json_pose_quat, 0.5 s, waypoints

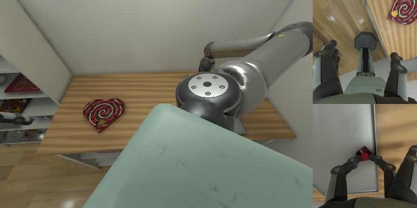R 122 -679 832, -1 1 -100, 90 44 0, 15, tips 0 -18 145, 23 101 131, 0 15 147, -23 100 131. L 408 48 1225, 0 0 -100, 0 -100 0, 126, tips 0 76 145, 23 -74 147, 0 -74 147, -23 -74 147. Base. Head -60 54. Camera 88 -66 1464, 29 -50 -81, -87 -50 0
{"right": {"position": [0.122, -0.679, 0.832], "rotation": [0.008, -0.531, -0.847, -0.003], "gripper": 0.015, "thumb": [0.000, -0.018, 0.145], "index": [0.023, 0.101, 0.131], "middle": [0.000, 0.015, 0.147], "ring": [-0.023, 0.100, 0.131]}, "left": {"position": [0.408, 0.048, 1.225], "rotation": [0.001, -1.000, 0.000, 0.002], "gripper": 0.126, "thumb": [0.000, 0.076, 0.145], "index": [0.023, -0.074, 0.147], "middle": [0.000, -0.074, 0.147], "ring": [-0.023, -0.074, 0.147]}, "base": [0.000, 0.000, 0.000], "head": [-1.050, 0.949]}

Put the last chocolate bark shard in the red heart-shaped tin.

{"right": {"position": [0.122, -0.678, 0.844], "gripper": 0.001, "thumb": [0.000, -0.012, 0.143], "index": [0.023, 0.090, 0.139], "middle": [0.000, 0.008, 0.144], "ring": [-0.023, 0.090, 0.139]}, "left": {"rotation": [0.000, -1.000, 0.000, 0.002]}, "head": [-1.047, 0.949]}
